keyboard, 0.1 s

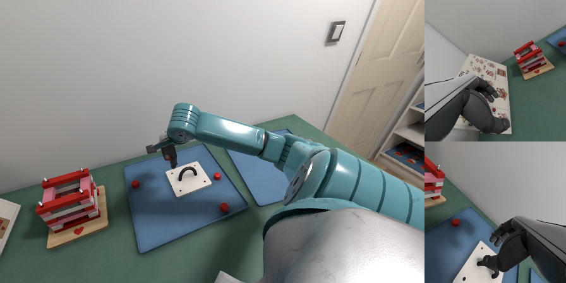R -132 441 483, -3 100 -1, -47 0 88, 31, tips 15 23 124, 23 69 125, 6 69 125. L -385 334 65, 0 100 0, 76 0 -64, 50, tips 15 -14 124, 21 -79 125, 4 -79 125. Base. Head -59 37. Camera 559, 0 60 80, 100 0 0

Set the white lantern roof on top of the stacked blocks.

R> d11 f2 w6 l1 L> x1
